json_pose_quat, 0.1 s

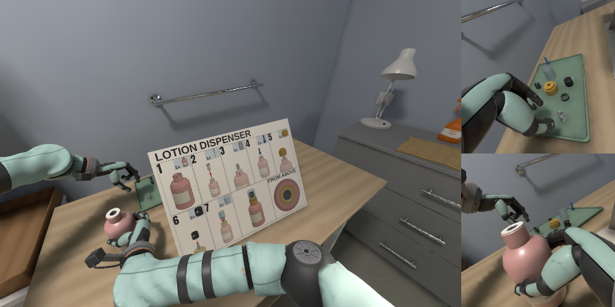R 461 347 63, 18 91 -36, 98 -19 1, 60, tips 13 4 104, 18 76 105, 3 76 105. L 599 402 90, 3 -33 -94, -97 22 -10, 15, tips 13 -20 104, 13 -58 105, 6 -37 62. Base. Camera 235 15 463, 83 12 -54, 13 -99 -3
{"right": {"position": [0.461, 0.347, 0.063], "rotation": [0.356, -0.636, -0.525, -0.440], "gripper": 0.060, "thumb": [0.013, 0.004, 0.104], "index": [0.018, 0.076, 0.105], "middle": [0.003, 0.076, 0.105]}, "left": {"position": [0.599, 0.402, 0.090], "rotation": [0.093, 0.610, -0.775, 0.139], "gripper": 0.015, "thumb": [0.013, -0.020, 0.104], "index": [0.013, -0.058, 0.105], "middle": [0.006, -0.037, 0.062]}, "base": [0.000, 0.000, 0.000]}

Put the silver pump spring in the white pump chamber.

{"right": {"rotation": [0.357, -0.636, -0.525, -0.439], "gripper": 0.045, "thumb": [0.017, 0.051, 0.091], "index": [0.017, 0.043, 0.099], "middle": [0.004, 0.059, 0.103]}, "left": {"position": [0.614, 0.398, 0.081], "rotation": [0.139, 0.648, -0.735, 0.147], "thumb": [0.012, -0.020, 0.105], "index": [0.013, -0.059, 0.106], "middle": [0.006, -0.037, 0.063]}}
